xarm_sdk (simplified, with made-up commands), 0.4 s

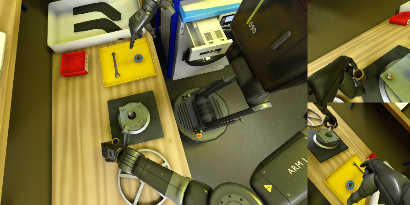R 384 -249 189, 0 0 -100, 97 26 0, 72, tips 15 -12 123, 15 105 124, 6 43 75, -10 40 66, -22 39 60. L 613 146 34, -3 -30 -95, -98 18 -2, 17, tips 17 -25 107, 17 -68 108, 6 -45 63, -10 -43 56, -22 -42 51. Base. Camera 412 222 710, -2 -31 -95, -97 23 -6
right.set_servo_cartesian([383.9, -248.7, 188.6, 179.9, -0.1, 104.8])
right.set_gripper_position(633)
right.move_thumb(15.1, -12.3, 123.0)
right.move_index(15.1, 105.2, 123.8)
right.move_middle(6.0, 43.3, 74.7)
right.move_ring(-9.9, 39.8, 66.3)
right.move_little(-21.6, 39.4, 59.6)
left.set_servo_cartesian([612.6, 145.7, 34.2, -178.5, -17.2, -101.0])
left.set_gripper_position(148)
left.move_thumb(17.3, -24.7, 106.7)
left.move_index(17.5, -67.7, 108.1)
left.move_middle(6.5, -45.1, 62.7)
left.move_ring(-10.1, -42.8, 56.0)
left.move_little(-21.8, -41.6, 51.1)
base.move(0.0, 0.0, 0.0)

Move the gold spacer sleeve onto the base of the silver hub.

right.set_servo_cartesian([393.2, -253.1, 174.3, 180.0, -0.2, 104.3])
right.set_gripper_position(527)
right.move_thumb(15.1, -4.3, 124.0)
right.move_index(15.1, 92.2, 124.8)
right.move_middle(6.1, 43.9, 75.2)
right.move_ring(-10.0, 39.9, 66.1)
right.move_little(-21.5, 38.9, 60.2)
left.set_servo_cartesian([612.6, 146.1, 33.4, -178.6, -17.2, -100.9])
left.set_gripper_position(16)
left.move_thumb(17.4, -26.7, 105.6)
left.move_index(17.5, -64.8, 107.1)
left.move_middle(6.5, -44.4, 63.5)
left.move_ring(-10.2, -43.1, 55.8)
left.move_little(-21.4, -41.6, 51.1)
